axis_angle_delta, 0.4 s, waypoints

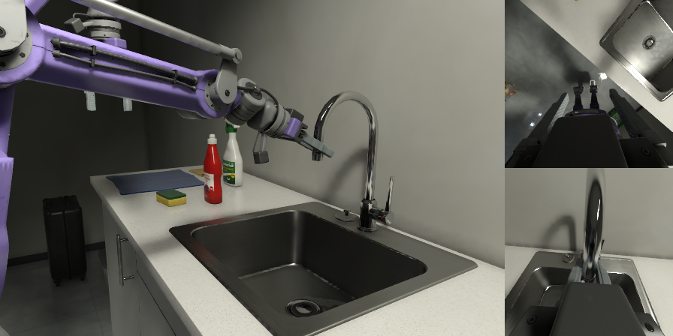R 541 -526 1136, 62 -63 -47, -71 -71 0, 23. L 407 -70 1237, 0 0 -100, 0 -100 0, 80. Camera -303 -576 1263, 95 24 -20, 25 -97 0

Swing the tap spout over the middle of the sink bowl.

right position: 0.7 0.7 0.0; rotation: 0.18 -0.31 0.93 0.5; gripper: 1.8
left position: 0.0 0.0 0.0
